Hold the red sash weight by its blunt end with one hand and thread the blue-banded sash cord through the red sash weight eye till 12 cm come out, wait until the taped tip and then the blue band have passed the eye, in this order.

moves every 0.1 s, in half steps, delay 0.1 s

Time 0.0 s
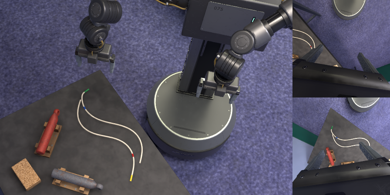C559 R477808464500600500598500481110e475720525 L586806435500600500598500481110e640708467

hold
R500504500 L500504500
R500514500e500514500 L500514500e500514500
R500528500e500528500 L502528501e500528500
R500542500e500542500 L502542501e500540500
R500552500e497548497 L500552500e498546496
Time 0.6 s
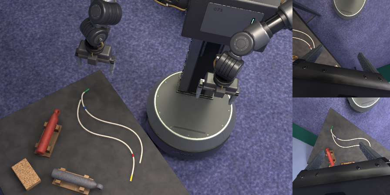C559 R477811464500600500598500481110e475723524 L586809435500600500598500481110e640711466

R502552501e497548497 L501554498e498548496
R502546501e500544500 L500546500e498546499
R501542498e502544501 L500542500e502544501
R500544500e500546500 L500544500e500546500
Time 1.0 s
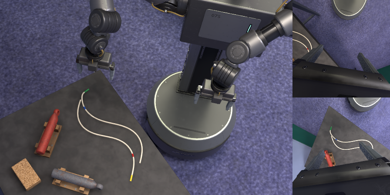C559 R477821464500600500598500481110e474732524 L586820435500600500598500481110e640720466

R500544500e500546500 L501544498e500544500
R500544500e500544500 L500544500e500544500
R500544500e500544500 L500544500e500544500
R502542501e500544500 L502544501e500544500
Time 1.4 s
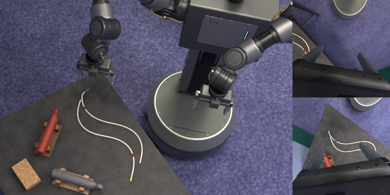C559 R477830464500600500598500481110e474741524 L586829435500600500598500481110e640729466

R502544501e500546500 L502544501e500544500
R500542500e500544500 L500542500e502544501
R500538500e502542501 L500538500e502542504
R500528500e506534502 L500528500e503536505
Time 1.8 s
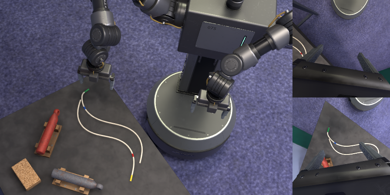C559 R477840464500600500598500481110e474753524 L586839435500600500598500481110e640740466

Re504520501 L500514500e503520505
hold
hold
hold
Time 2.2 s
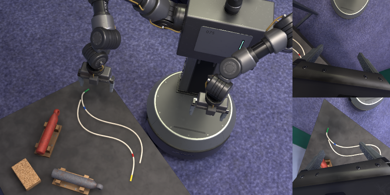C559 R477843464500600500598500481110e475755525 L586841435500600500598500481110e640743467

R500504500
hold
R498500499500500500460 L497500500499496502460
R492500494498500499460 L488500498498484506460
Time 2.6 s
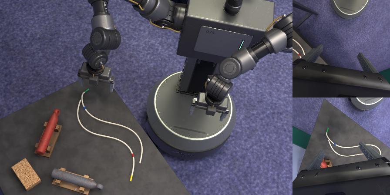C559 R477843464500600500598500481110e475755525 L586841435500600500598500481110e640743467

R483500486497500500460 L477502493498468512460
R474502478496502499460 L464506490497452519461e523522457
R468500473496502499468 L455506488499442523500
R465500470494502498500 L449506486501434527500
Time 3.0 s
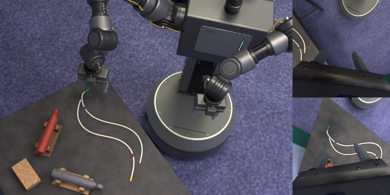C559 R474843461500600498598499481072e474756523 L581842434493600498600507501065e642745463

R463500469493500499500 L445504485504430529500
R462502471491502498500 L443504486507428532500
R462502468 L443504486510430532500
R462502468494502498500 L445504485514430533500
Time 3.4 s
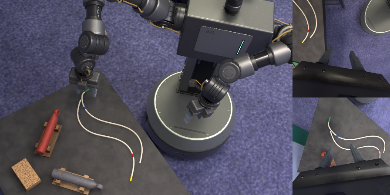C559 R467843455502600494598497480054e473758521 L571843431476597493585525547054e646751454

R463500466494502498500 L445504485517430535500
R462502468491502498500 L446504486519432537500
R462502468493502499500 L447504489522436536500
R460504469493502499500 L445504488526438538500
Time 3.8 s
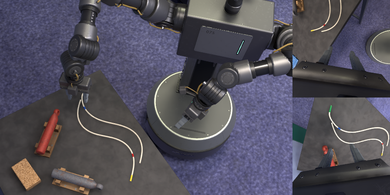C559 R459843448504599490597494479054e473760517 L559844428458590487545533583054e647758447

R460504469494502498500 L445504485529438537500e499544467
R462504468494500498500 L446506483532438540500e497546469
R462504468493500499500 L446504486535442540500
R463506469493502499500 L447504489536444541500
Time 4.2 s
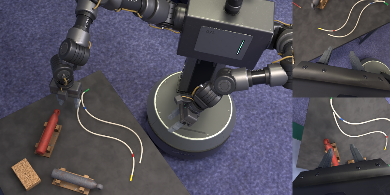C559 R451844442505599486597492478054e472763511 L548845425443580482498520598054e647767440

R463506469493502499500 L448504487539448541500
R463508469493502496500 L448506487542450543500
R460510469493502496500 L448508485544450545500
R463512469494502498500 L448508487546454544500
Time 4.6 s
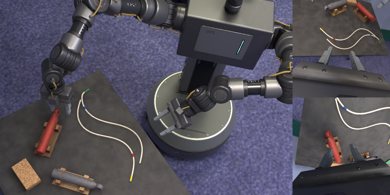C559 R443846436507598481597489477054e472767506 L537846423429567478460487591054e646780433

R465514470493502499500 L449508489548458543500
R465518470493502499500 L451508487551460545500
R465522473493502499500 L451510487551464545500e490594484
R469528474494502498500 L451514487552466547500e491598489
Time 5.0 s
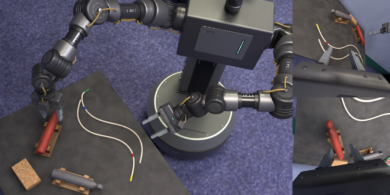C559 R436849430508597476596486477054e472774499 L527847420418552475446445564054e645798428

R474530478494502498500 L455516488551470545500
R482532485494502498500 L464518490547476540500
R489530491494500498500 L472516492541482535500
R497524495496500499500 L481512495531488526500
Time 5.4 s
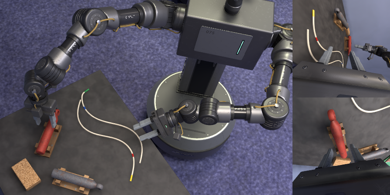C559 R430855425510596473596484476054e470781495 L518851417411535472457413526054e643817427

R498516499 L487510497519492518500
L494504500508496509500
L500502500
hold
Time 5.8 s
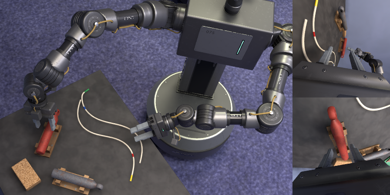C559 R430859424510595471596483476054e469784495 L515853416408527471469406510054e642828428

L500500500500500500500
hold
R501504498
R503510497 L502498501
R505520497
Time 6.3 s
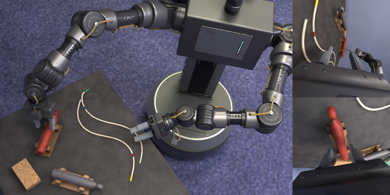C559 R430859424510595471596483476054e469784495 L515853416408527471469405510054e642828428

R507530495
R505534494 L500500500
R503534490
R503532490
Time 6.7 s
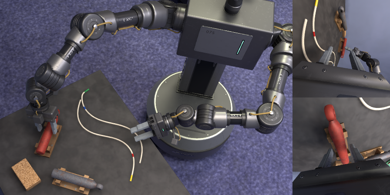C559 R431865423510595471596483476054e468787494 L515853416408527471469405510054e642828428

R503530490
R502524494
R503516497
R503508497
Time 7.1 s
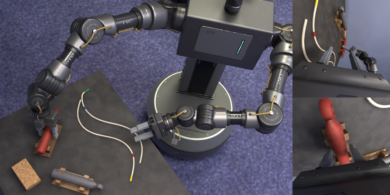C559 R431871421510595471596483476054e468791493 L515853416408527471469405510054e642828428

hold
hold
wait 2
R500500500500500500460
R500500500500500500460
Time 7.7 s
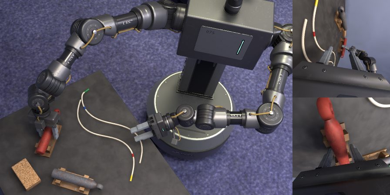C559 R431871421510595471596483476054e468791492 L515853416408527471469405510054e642828428

R500500500500500500460
R502498501500500500464
R502498501
hold
hold
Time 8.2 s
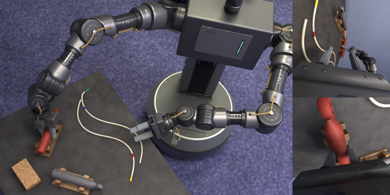C559 R431871421510595471596483476035e468791492 L515853416408527471469405510054e642828428

R502494501
R502488501
R504478501497498500500
R507468501497496500500
R517460499496490502500
R527460496495484503500
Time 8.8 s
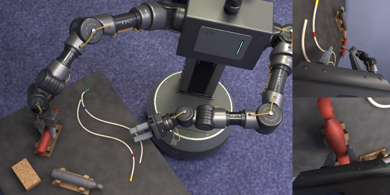C559 R432870421511595471596482478035e468790493 L514853416408528471469406509054e642828428

R539466494490476502500
R544464495487472503500
R548468496487468503500
R551470496488466505500
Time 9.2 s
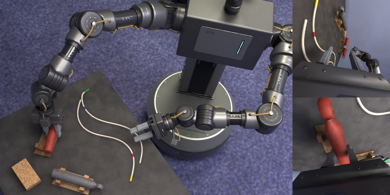C559 R438865420514593467598483493034e467785497 L514853416408528471469406509054e642828428

R555478494489466504500
R553478493487466503500
R554478495487466503500
R554478495486464504500
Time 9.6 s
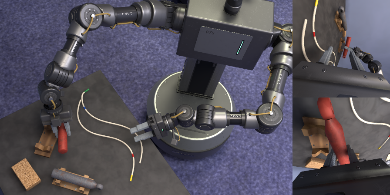C559 R448862418520591464597486518034e467782501 L514853416408527471469406509054e642828428

R554480495486464504500
R554484495489466504500
R554490495489466504500
R551496496486466504500
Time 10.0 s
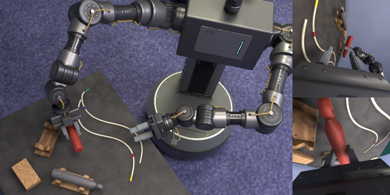C559 R459860417527588462590491543034e466780504 L514853416408527471469406509054e642828428

R551498496486466504500
R552498497487466503500
R552498497487466503500
R555500497487466503500
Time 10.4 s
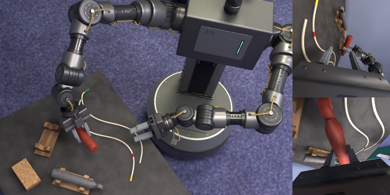C559 R469861415534586461577498564034e466780503 L514853416408528471469406509054e642828428

R552500497486466504500
R552500497488466505500
R552498497488464505500
R552498497487466503500
